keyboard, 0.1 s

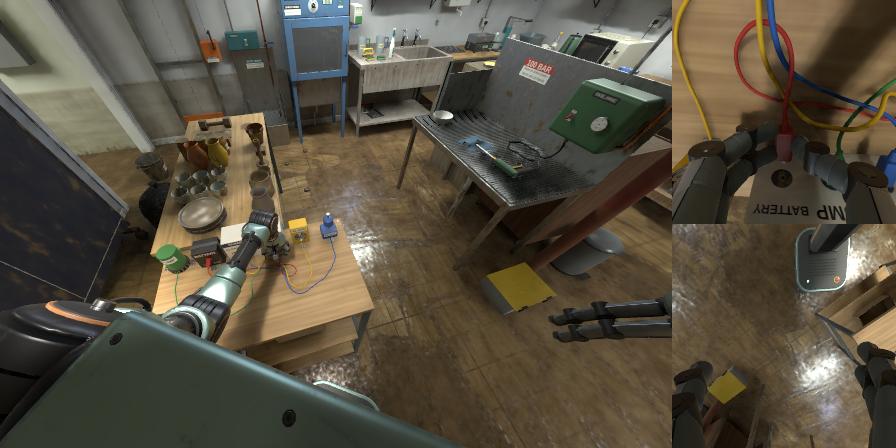R 391 335 69, 0 100 0, -95 0 31, 126, tips 0 -75 146, 12 74 147, -12 74 147. L -231 760 484, -3 99 14, -96 1 -28, 9, tips 0 14 143, 12 -12 146, -12 -12 146. Base. Camera 824, 0 77 64, 100 0 0

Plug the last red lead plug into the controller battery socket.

L> x9
